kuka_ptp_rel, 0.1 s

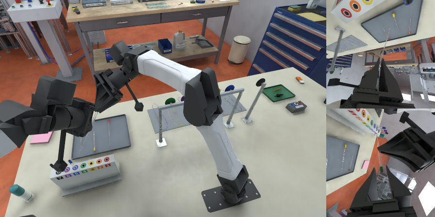R joints 34 37 55 54 30 13, 366 91 223, -26 88 -41, -51 24 83, 28. L joints 38 -22 115 44 99 -2, 315 133 193, 63 -30 -71, 54 83 13, 6. Camera -82 -20 647, 68 -17 -72, -24 -97 0

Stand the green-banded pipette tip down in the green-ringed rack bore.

R: PTP_REL {A1 0.55, A2 -0.28, A3 1.09, A4 -1.36, A5 0.26, A6 0.76}
L: GRIP(5.0)
